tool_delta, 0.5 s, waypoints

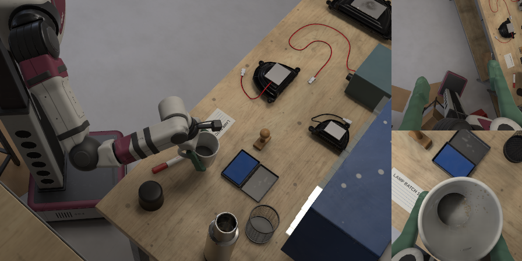R 79 1189 630, 44 90 -5, -25 7 -96, 87. L -224 790 1249, 43 90 7, 68 -27 -68, 100. Camera 1301, 4 86 51, 100 -5 0

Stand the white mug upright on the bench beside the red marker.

R471502552496507490491 L500500500
